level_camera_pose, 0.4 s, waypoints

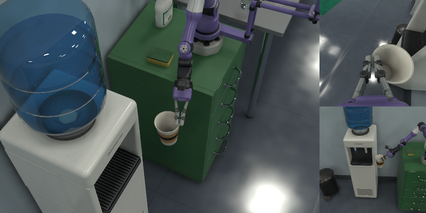R 41 1247 862, -12 52 -84, -99 -4 11, 4. Camera 1432, -2 80 60, 100 2 0
R510812466488552416401496511004

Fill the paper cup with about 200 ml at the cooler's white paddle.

R500815444463545419408471526000
